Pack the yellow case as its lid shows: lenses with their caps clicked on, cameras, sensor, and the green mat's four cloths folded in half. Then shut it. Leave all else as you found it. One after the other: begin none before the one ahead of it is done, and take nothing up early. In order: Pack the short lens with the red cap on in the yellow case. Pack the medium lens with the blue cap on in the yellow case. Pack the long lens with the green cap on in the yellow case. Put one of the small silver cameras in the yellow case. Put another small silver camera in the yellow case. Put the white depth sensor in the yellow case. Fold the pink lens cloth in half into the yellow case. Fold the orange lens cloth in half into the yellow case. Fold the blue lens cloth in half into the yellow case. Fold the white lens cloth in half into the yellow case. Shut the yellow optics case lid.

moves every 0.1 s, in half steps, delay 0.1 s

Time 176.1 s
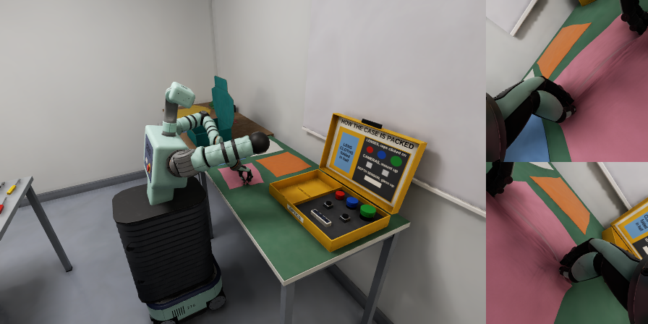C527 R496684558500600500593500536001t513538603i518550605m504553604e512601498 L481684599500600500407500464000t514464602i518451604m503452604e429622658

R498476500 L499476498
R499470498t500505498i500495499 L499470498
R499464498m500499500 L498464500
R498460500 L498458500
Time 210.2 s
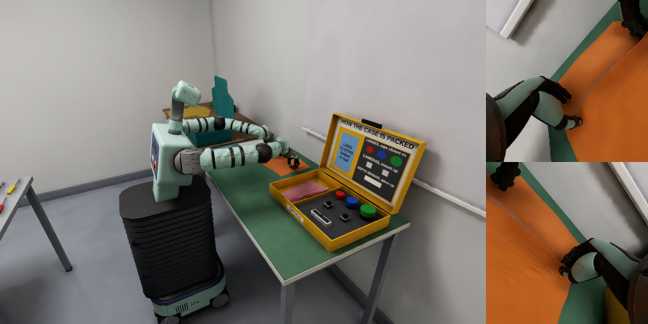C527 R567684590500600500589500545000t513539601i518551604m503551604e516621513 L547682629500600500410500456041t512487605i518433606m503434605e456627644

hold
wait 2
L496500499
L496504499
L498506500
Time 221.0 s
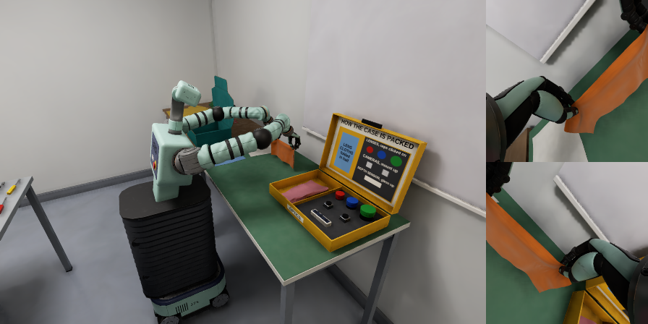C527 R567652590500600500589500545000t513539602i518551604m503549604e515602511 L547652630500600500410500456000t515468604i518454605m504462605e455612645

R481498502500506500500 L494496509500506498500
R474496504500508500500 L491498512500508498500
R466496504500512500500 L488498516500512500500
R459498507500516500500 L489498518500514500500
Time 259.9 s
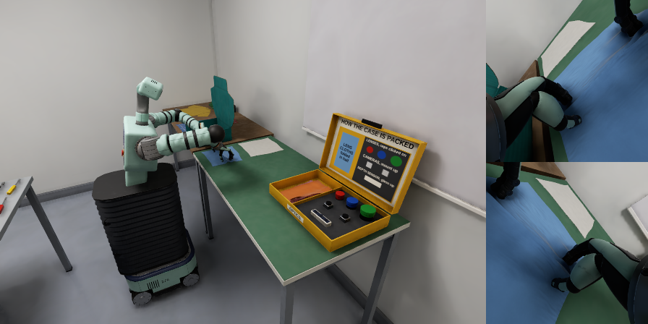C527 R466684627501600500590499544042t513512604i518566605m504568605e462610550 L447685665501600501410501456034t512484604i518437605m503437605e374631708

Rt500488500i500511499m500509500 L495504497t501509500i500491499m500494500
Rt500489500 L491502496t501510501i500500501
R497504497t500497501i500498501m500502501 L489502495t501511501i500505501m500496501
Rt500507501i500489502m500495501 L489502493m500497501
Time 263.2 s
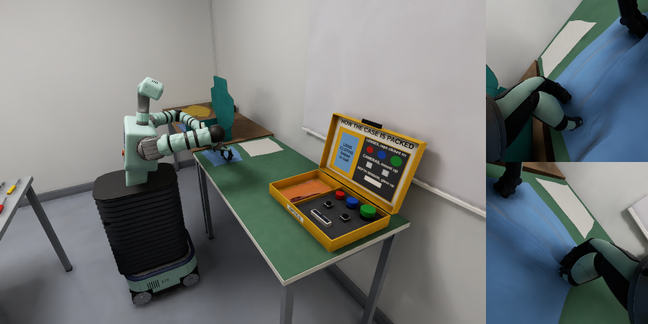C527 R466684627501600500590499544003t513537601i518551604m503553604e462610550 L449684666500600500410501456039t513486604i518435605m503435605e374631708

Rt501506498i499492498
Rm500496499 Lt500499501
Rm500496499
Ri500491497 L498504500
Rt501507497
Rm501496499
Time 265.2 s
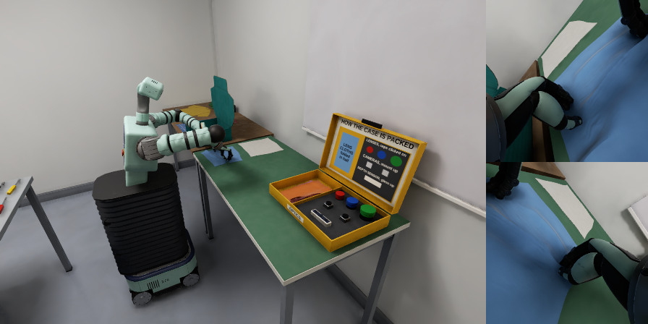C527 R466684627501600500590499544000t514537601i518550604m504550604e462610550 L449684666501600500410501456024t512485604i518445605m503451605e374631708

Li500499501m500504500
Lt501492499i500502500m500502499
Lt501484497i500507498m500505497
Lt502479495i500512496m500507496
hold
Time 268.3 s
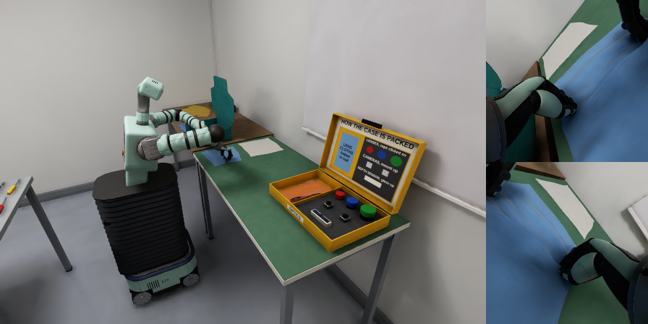C527 R466684627501600500590499544000t513537601i518549604m504549604e462610550 L449681666500600500410501456000t512464604i519461605m504464605e374629708

L500494498
Lt501500500i499498501m500495501
hold
Lm500496500
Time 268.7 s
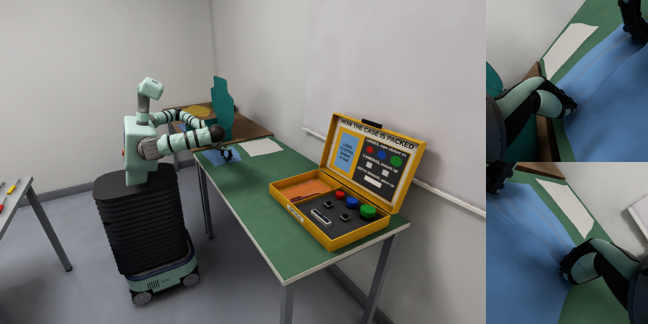C527 R466684627501600500590499544000t513537601i518549604m504549604e462610550 L449681666500600500410501456000t513465605i518458606m504460605e374629708

Lt500493498i499504498m500500499
Lt500495499i499503499m500499500
L500496500t500504500i500494501m500491501
L502496500t501517500i501484501m500479501
L504496501t501521500i501479500m500476501
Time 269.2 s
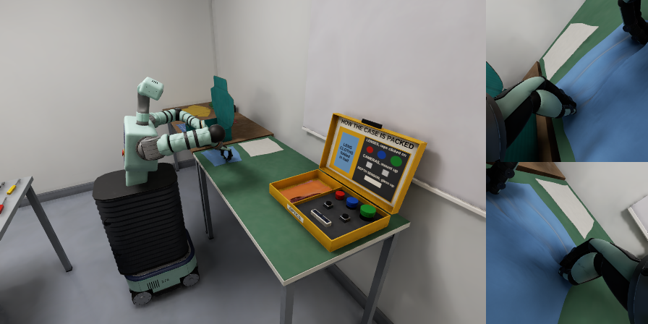C527 R466684627501600500590499544000t513537601i518549604m504549604e462610550 L449681666500600500410501456000t512465605i518456606m504457605e374629708

Lt500520499i500481499m500485499
L502496499m500491499
L504496501i499494499
L502498500t500503500m500497500
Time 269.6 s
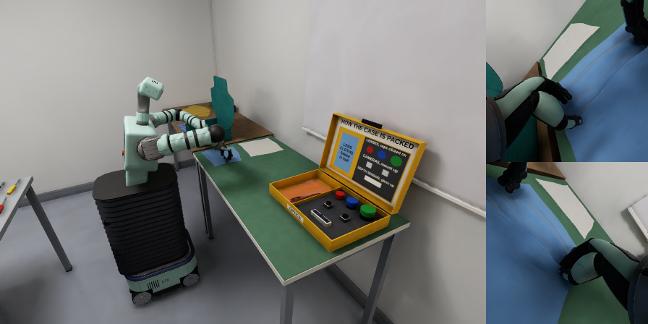C527 R466684627501600500590499544000t513537601i518549604m504549604e462610550 L450681666500600500410500456039t513487604i518434606m504435605e375629708

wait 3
L499498498
hold
L499500498
L499504498
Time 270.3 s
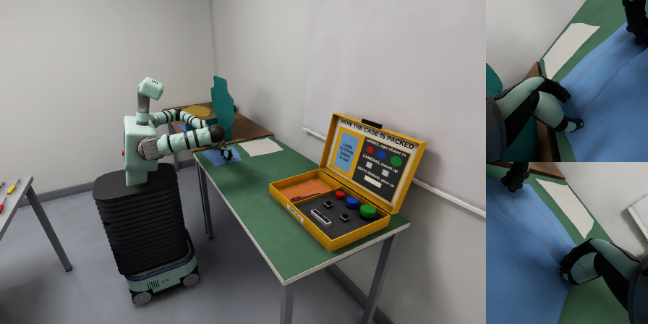C527 R466684627501600500590499544000t513537601i518549604m504549604e462610550 L450681666500600500410501456045t513490604i518432605m504432605e375629708

L499506498
L499508498
L499510498
L498510500
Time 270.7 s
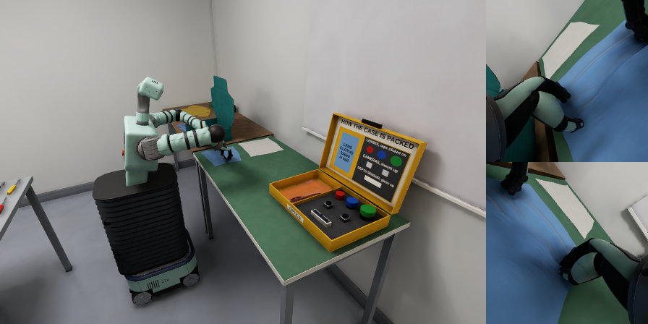C527 R466684627501600500590499544000t513537601i518549604m504549604e462610550 L450683666500600500410500456045t513490604i518432605m504432605e375630707

L500506500
L500502498
L499502498
hold
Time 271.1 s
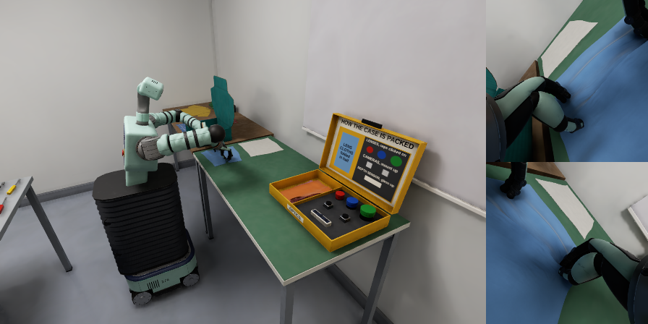C527 R466684627501600500590499544000t513537601i518549604m504549604e462610550 L450684666500600500410501456045t512490604i518432605m504432605e375631707

hold
Lt501495500i500504500m500504500
Lt501490500i500510500m500509500
Lt500487500i500512500m500512500
Lt501495500i500501500m500501500
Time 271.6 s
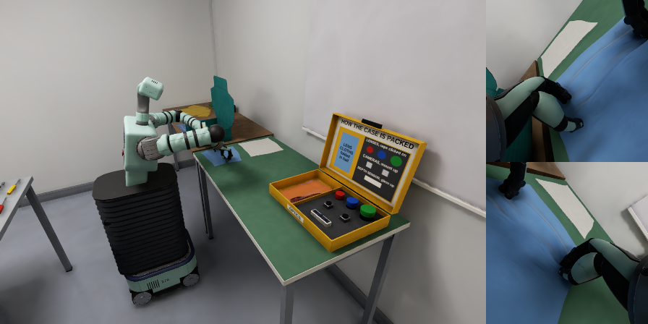C527 R466684627501600500590499544000t513537601i518549604m504549604e462610550 L450684666500600500410500456039t512488604i518438605m503436605e375631707

L500502500500500500500t501490499i500502500m500501500
Lt502485498i500505499m500502499
hold
L502502500t501488498
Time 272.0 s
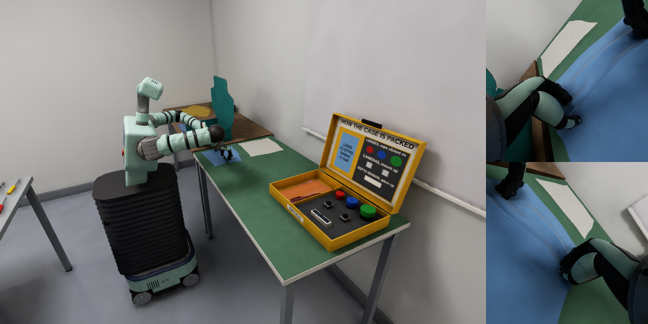C527 R466684627501600500590499544000t513537601i518549604m504549604e462610550 L450684666500600500410500456028t512482604i518443605m503440605e375631707

Lt501489498i500504499m500503500
L501502502m500503500
L501502502t501492499i500503500
Lt501494499i500503500m500503500
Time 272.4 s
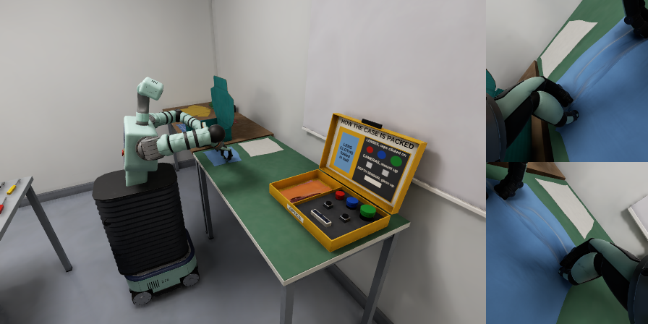C527 R466684627501600500590499544000t513537601i518549604m504549604e462610550 L451685666500600500410500457014t513473603i518447604m504444604e375631707

L500500500t500494499
Lt500496499m500503500
L500500500t500499500
Lt500502500i500500501
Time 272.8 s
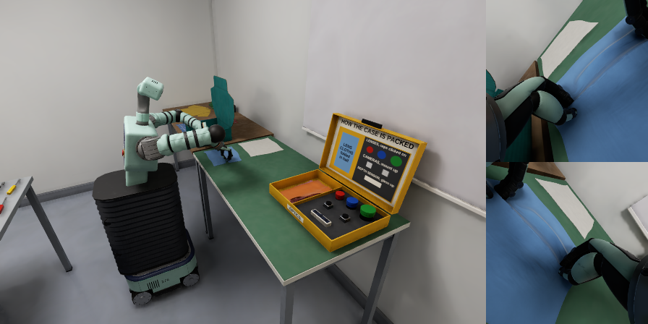C527 R466684627501600500590499544000t513537601i518549604m504549604e462610550 L451685666500600500410501456009t513469603i518449604m504446604e375631707

Lt500503501i500499501
Lm500500501
Lt500502501
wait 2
L498502500i500498500
Lt500499500i500499500m500501500
L498500500t500496499i500502499m500502499
Lt500492498i500505499m500503499
hold
L500498500
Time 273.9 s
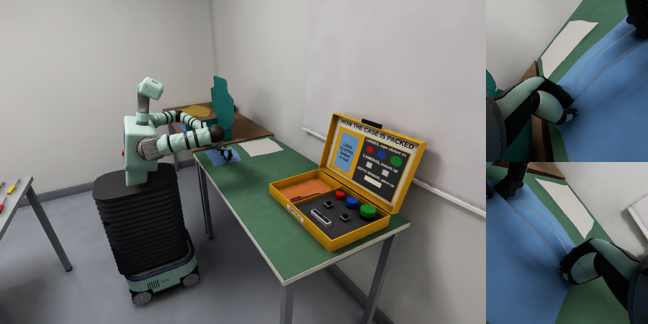C527 R466684627501600500590499544000t513537601i518549604m504549604e462610550 L451685667500600500410500456006t513469603i518451604m504448604e375631707

Li500504499m500502500
L499498498t501495499m500502500
hold
Li500503499m500502500
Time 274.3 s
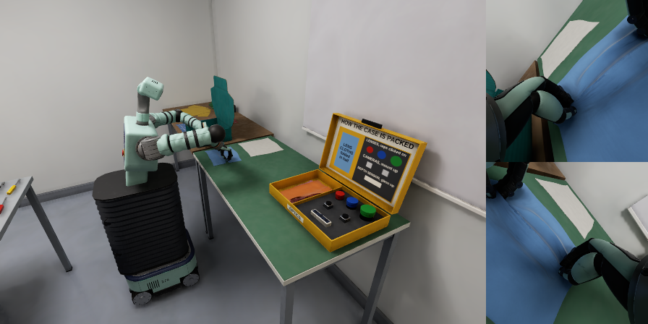C527 R466684627501600500590499544000t513537601i518549604m504549604e462610550 L451685667500600500410500456002t513466603i518452604m504451604e375631707

Lt500496499i500504499
Lt500495498
Lm500502499
Li499504499
hold
Lm500502500
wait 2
R499496498 L499496498
R499492498 L499490498
R500484498 L498482500
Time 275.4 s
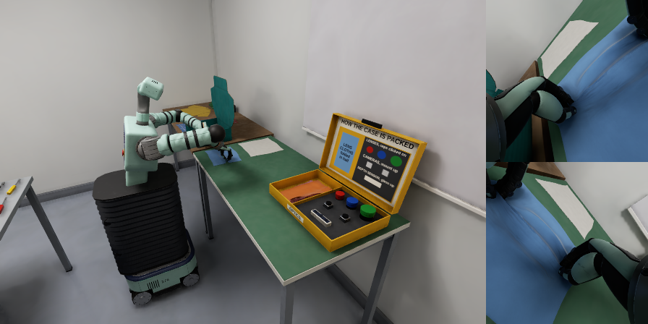C527 R466684627501600500590499544000t513537602i518549604m504548604e462609550 L451684667500600500410500456001t513466603i517453604m504452604e375631707

R500476498t501508497 L498476500i500504498
R499468498 L499468498t501494498
R498462500 L499462498
R498460500m500498499 L499460498m500502499
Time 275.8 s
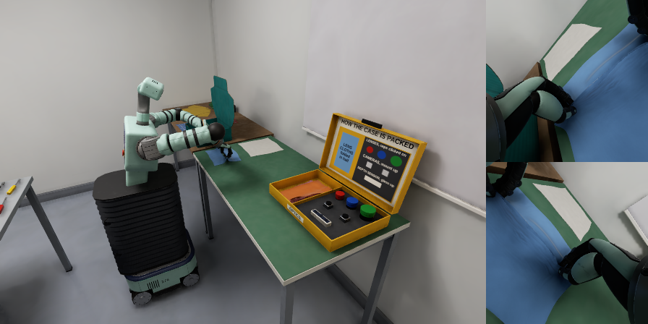C527 R466679627501600500590499544000t513537602i518548604m504548604e462607549 L451679667500600500410500456001t513466603i517453604m504452605e375629707

R499458498 L499458498i500505499
R499458498 L499456498
R499456498i500492498 L500454500
R499456498 L500456500
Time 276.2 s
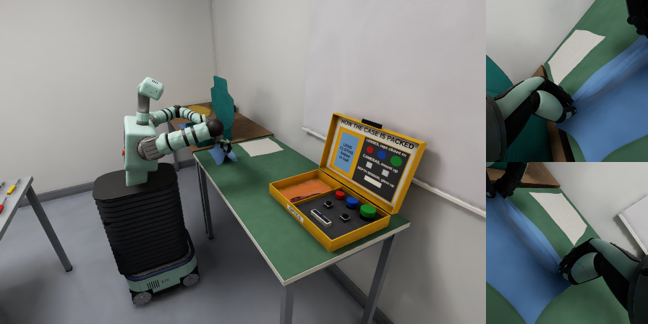C527 R466669627501600501590499544000t513537602i518548604m504548603e461600547 L451669667500600500410500456001t513466603i518453605m504452604e375622708

R498458500 L499456498
R498458500i499492497 L499456498
R499456498t501509497 L499456498
R499460498 L499458498
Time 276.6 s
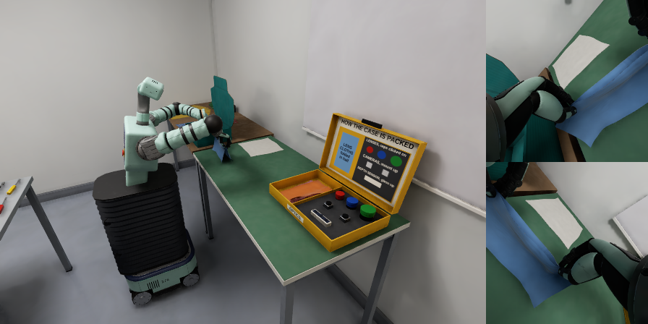C527 R466661627501600501590499544000t513536602i518548605m504547603e460596547 L451661667500600500410500456001t513466603i518453605m504452604e375618708

R499462498 L499462498
R500468498i499491497m500498500 L499468498
R500474498 L498472500
R498480500t501509496 L498480500
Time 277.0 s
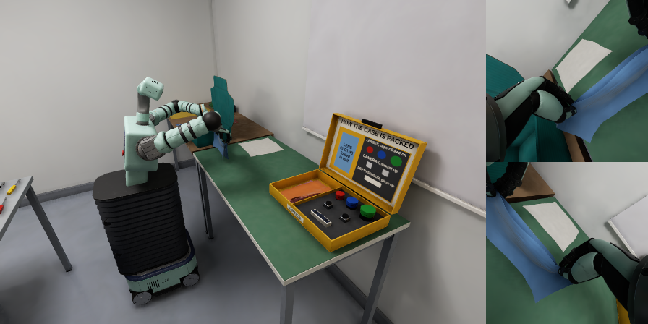C527 R466654627501600501590499544000t513537602i517548605m504547604e459591545 L451653667500600500410500456001t513466603i518453605m504452604e375613708

R498486500t501510496i500490496m500497499 L499486498
L499492498
R499496498
hold
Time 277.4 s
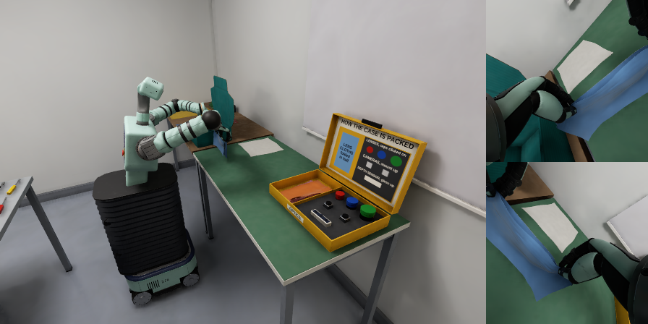C527 R466652627501600500590499544000t513537602i518548605m504547604e458590545 L451652667500600500410500456001t513466603i518453605m504452604e375612708

hold
hold
hold
hold
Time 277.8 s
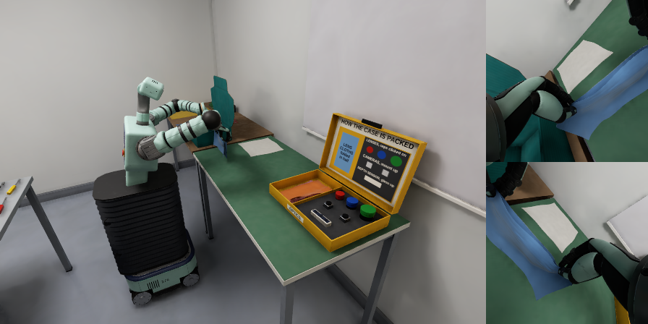C527 R466652627501600500590499544000t513537602i518548605m504547604e458590545 L451652667500600500410500456001t513466603i518453605m504452604e375612708

hold
hold
hold
hold
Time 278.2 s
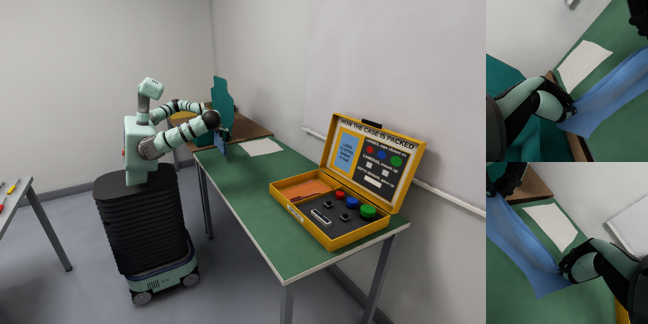C527 R466652627501600500590499544000t513537602i518548605m504547604e458590545 L451652667500600500410500456001t513466603i518453605m504452604e375612708

hold
hold
hold
hold
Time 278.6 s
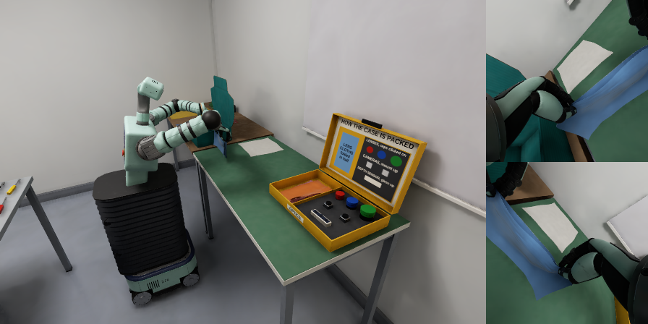C527 R466652627501600500590499544000t513537602i518548605m504547604e458590545 L451652667500600500410500456001t513466603i518453605m504452604e375612708

hold
hold
hold
hold
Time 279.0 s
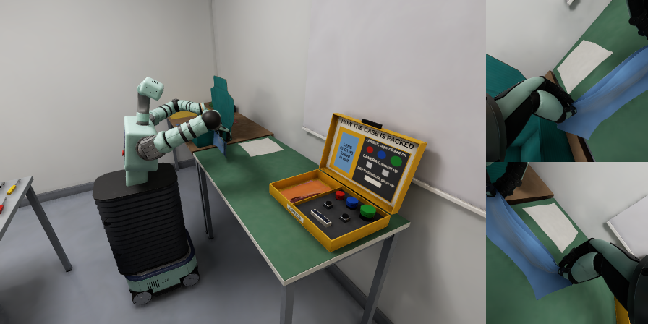C527 R466652627501600500590499544000t513537602i518548605m504547604e458590545 L451652667500600500410500456001t513466603i518453605m504452604e375612708

hold
hold
hold
hold
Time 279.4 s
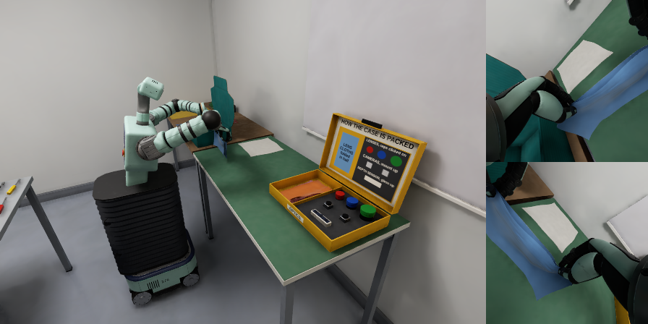C527 R466652627501600500590499544000t513537602i518548605m504547604e458590545 L451652667500600500410500456001t513466603i518453605m504452604e375612708

hold
hold
hold
hold
